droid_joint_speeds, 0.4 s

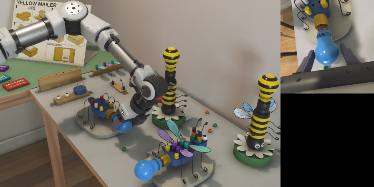R joints -3 103 115 91 -109 -97 11, 640 -218 822, -16 51 -84, 98 1 -18, 68. Torso joints 606. Base. Camera 134 -984 1493, 52 69 -51, 80 -60 0

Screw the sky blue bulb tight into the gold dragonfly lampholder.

[0.33, 0.23, 0.35, 0.82, 1.21, -0.03, -1.87, 0.38, 0.001, 0.000, 0.000, 0.000]
